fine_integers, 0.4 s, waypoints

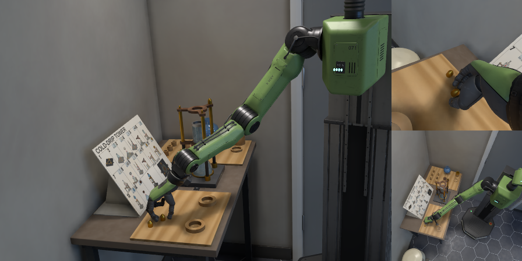R 542 -502 16, 0 0 -100, 60 -80 0, 30, tips 15 24 124, 24 69 125, 6 69 125, -10 40 66. Base. Camera 1536 393 780, -77 -55 -32, -56 82 -8
54249,-50228,1566,-29794,-9858,41,2983,1510,2442,12434,2361,6930,12528,614,6920,12514,-985,4023,6611,0,0,0

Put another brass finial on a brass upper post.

54254,-50242,1559,-29808,-9844,44,1446,1521,3203,12435,2363,6052,12533,613,6040,12519,-987,4024,6545,1,0,5
